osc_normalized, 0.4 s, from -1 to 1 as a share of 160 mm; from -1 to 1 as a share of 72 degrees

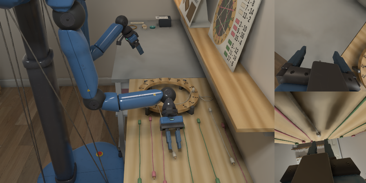R 444 -395 806, -2 -80 -60, 100 -2 0, 28. L 388 403 903, 42 20 -89, 37 -93 -3, 94. Base. Camera 215 -1175 1578, 9 84 -53, 99 -12 -2

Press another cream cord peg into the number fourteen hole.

[0.002, 0.007, -0.142, 0.000, 0.000, 0.004, 0.41, 0.000, 0.000, 0.000, 0.000, 0.000, 0.000, -1.00, 0.000, 0.000, 0.000]
